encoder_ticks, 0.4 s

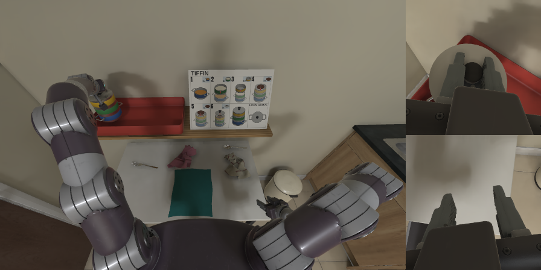R joints 63 56 30 122 -55 -52 -36, 289 -318 137, 61 20 -76, 30 -95 0, 51. L joints 27 37 3 67 -1 16 1, 667 504 556, 74 39 -54, 46 -89 -1, 24. Torso joints 826. Base. Head 0 48. Camera 22 1 950, 67 0 -74, 0 -100 0
2760,2688,2389,3436,1426,1461,1638,51,2360,2475,2077,2808,2037,2231,2056,24,826,0,0,2048,2047,2594

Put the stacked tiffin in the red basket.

2762,2689,2389,3435,1425,1461,1637,51,2359,2471,2092,2827,2031,2201,2063,0,826,0,0,2048,2047,2594
